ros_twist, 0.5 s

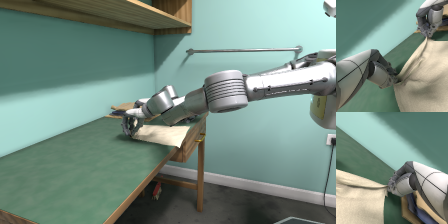R 953 -10 839, 41 2 -91, 91 6 41, 0, tips 18 47 134, 24 60 134, 7 54 136, -11 52 131. L 873 197 839, 34 -3 -94, -94 7 -34, 0, tips 17 -38 134, 26 -51 135, 6 -51 135, -11 -52 131. Base. Camera 360 1022 1171, 36 -90 -25, -93 -37 -1

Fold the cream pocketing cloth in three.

right_twist: {linear: {x: 0.000, y: 0.000, z: 0.000}, angular: {x: 0.00, y: 0.00, z: 0.00}}
right_gripper: {position: 0.055}
right_thumb: {thumb_x: -0.023, thumb_y: -0.150, thumb_z: 0.050}
right_index: {index_x: 0.006, index_y: 0.094, index_z: 0.022}
right_middle: {middle_x: 0.002, middle_y: 0.095, middle_z: 0.016}
right_ring: {ring_x: 0.000, ring_y: 0.064, ring_z: 0.000}
left_twist: {linear: {x: 0.000, y: 0.000, z: 0.000}, angular: {x: 0.00, y: 0.00, z: 0.00}}
left_gripper: {position: 0.055}
left_thumb: {thumb_x: -0.018, thumb_y: 0.136, thumb_z: 0.047}
left_index: {index_x: 0.016, index_y: -0.117, index_z: 0.026}
left_middle: {middle_x: 0.004, middle_y: -0.095, middle_z: 0.016}
left_ring: {ring_x: 0.000, ring_y: -0.065, ring_z: 0.000}
cmd_vel: {linear: {x: 0.000, y: 0.000}, angular: {z: 0.000}}
